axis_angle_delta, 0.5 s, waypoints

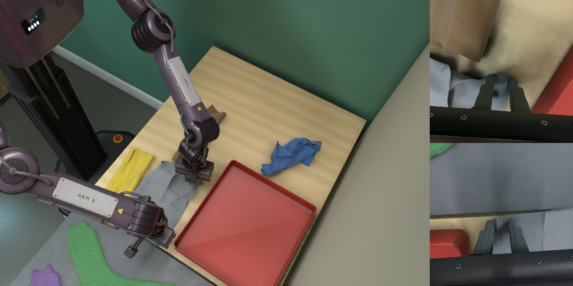R 534 -204 813, 0 0 -100, -100 -3 0, 21. L 523 16 814, 0 0 -100, 96 28 0, 21. Base. Camera 817 -381 1957, -24 42 -88, 85 53 2

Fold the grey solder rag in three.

right position: -0.7 0.0 -0.2; rotation: -0.33 -0.48 -0.81 0.5; gripper: 0.6
left position: -0.7 -0.1 -0.4; rotation: 0.96 -0.26 -0.08 0.3; gripper: 0.6
base: 0.0 0.0 0.0
